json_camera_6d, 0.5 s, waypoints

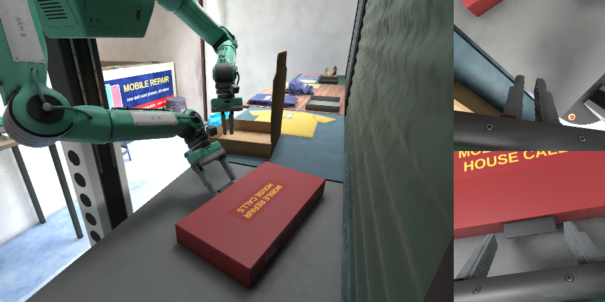R -12 96 756, 51 86 -5, -61 32 -72, 85. L 5 -72 928, 6 99 11, -99 8 -15, 14. Base. Camera 448, -1 -92 -40
{"right": {"position": [-0.012, 0.096, 0.756], "rotation": [0.603, -0.404, -0.687, -0.609, 0.322, -0.724], "gripper": 0.085}, "left": {"position": [0.005, -0.072, 0.928], "rotation": [0.160, 0.101, -0.982, -0.985, 0.079, -0.152], "gripper": 0.014}, "base": [0.000, 0.000, 0.000]}

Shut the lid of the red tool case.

{"right": {"position": [-0.066, 0.013, 0.765], "rotation": [0.706, -0.201, -0.679, -0.608, 0.319, -0.727], "gripper": 0.085}, "left": {"position": [0.004, -0.072, 0.928], "rotation": [0.160, 0.101, -0.982, -0.985, 0.079, -0.152], "gripper": 0.014}, "base": [0.000, 0.000, 0.000]}
